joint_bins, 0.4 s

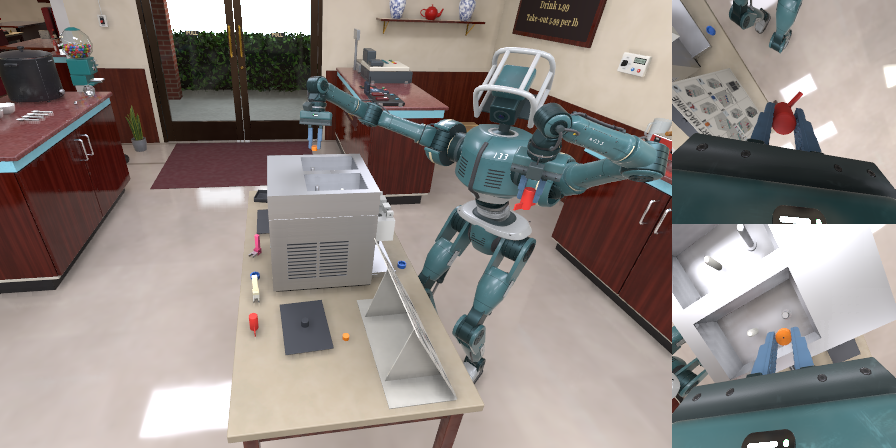R joints 113 56 -84 59 100 -105 -37, 534 -435 454, 21 21 -95, 71 -71 -1, 20. L joints 145 49 -118 86 134 -115 -124, 384 292 512, -20 -7 -98, -31 95 0, 27. Torso joints 364. Base. Camera 1332 665 944, -55 -66 -52, -78 62 3

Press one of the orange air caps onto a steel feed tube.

110 127 129 135 127 146 132 1 128 128 128 128 128 128 128 1 128 128 128 128
